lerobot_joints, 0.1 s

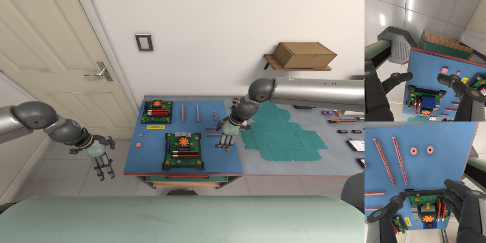R joints 99 52 -111 123 -65 0 -22, 429 -195 133, 0 18 -98, -100 -2 0, 80, tips 0 -50 145, 23 48 146, 0 48 146, -23 48 146. L joints 110 85 -122 136 -71 -3 -31, 336 328 134, 4 -17 -98, 99 17 1, 46, tips 0 33 129, 23 -103 129, 0 -31 131, -23 -102 129. Torso joints 775. Base. Head 0 54. Camera 126 0 692, 58 0 -81, 0 -100 0
{"right_j1.pos": 98.8, "right_j2.pos": 52.5, "right_j3.pos": -111.4, "right_j4.pos": 122.9, "right_j5.pos": -65.2, "right_j6.pos": 0.4, "right_j7.pos": -22.2, "right_grip.pos": 63, "right_thumb_x.pos": 0.0, "right_thumb_y.pos": -49.7, "right_thumb_z.pos": 144.8, "right_index_x.pos": 23.0, "right_index_y.pos": 47.5, "right_index_z.pos": 146.2, "right_middle_x.pos": 0.0, "right_middle_y.pos": 47.6, "right_middle_z.pos": 146.5, "right_ring_x.pos": -23.0, "right_ring_y.pos": 47.7, "right_ring_z.pos": 146.1, "left_j1.pos": 109.9, "left_j2.pos": 85.2, "left_j3.pos": -122.4, "left_j4.pos": 136.1, "left_j5.pos": -71.1, "left_j6.pos": -3.0, "left_j7.pos": -31.2, "left_grip.pos": 37, "left_thumb_x.pos": 0.0, "left_thumb_y.pos": 32.6, "left_thumb_z.pos": 129.2, "left_index_x.pos": 23.0, "left_index_y.pos": -102.7, "left_index_z.pos": 129.1, "left_middle_x.pos": 0.0, "left_middle_y.pos": -31.2, "left_middle_z.pos": 130.9, "left_ring_x.pos": -23.0, "left_ring_y.pos": -102.2, "left_ring_z.pos": 129.5, "t1.pos": 775.0, "forward.pos": 0.0, "left.pos": 0.0, "turn_left.pos": 0.0, "pan.pos": 0.0, "tilt.pos": 54.1}

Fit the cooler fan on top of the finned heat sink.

{"right_j1.pos": 98.7, "right_j2.pos": 54.0, "right_j3.pos": -111.5, "right_j4.pos": 122.8, "right_j5.pos": -65.3, "right_j6.pos": 0.5, "right_j7.pos": -22.8, "right_grip.pos": 63, "right_thumb_x.pos": 0.0, "right_thumb_y.pos": -49.7, "right_thumb_z.pos": 144.7, "right_index_x.pos": 23.0, "right_index_y.pos": 47.9, "right_index_z.pos": 146.2, "right_middle_x.pos": 0.0, "right_middle_y.pos": 47.1, "right_middle_z.pos": 146.5, "right_ring_x.pos": -23.0, "right_ring_y.pos": 47.2, "right_ring_z.pos": 146.1, "left_j1.pos": 109.9, "left_j2.pos": 85.1, "left_j3.pos": -122.4, "left_j4.pos": 136.1, "left_j5.pos": -71.1, "left_j6.pos": -3.1, "left_j7.pos": -31.2, "left_grip.pos": 37, "left_thumb_x.pos": 0.0, "left_thumb_y.pos": 33.0, "left_thumb_z.pos": 129.3, "left_index_x.pos": 23.0, "left_index_y.pos": -102.7, "left_index_z.pos": 129.2, "left_middle_x.pos": 0.0, "left_middle_y.pos": -31.2, "left_middle_z.pos": 130.8, "left_ring_x.pos": -23.0, "left_ring_y.pos": -101.8, "left_ring_z.pos": 129.6, "t1.pos": 775.0, "forward.pos": 0.0, "left.pos": 0.0, "turn_left.pos": 0.0, "pan.pos": -0.1, "tilt.pos": 54.1}
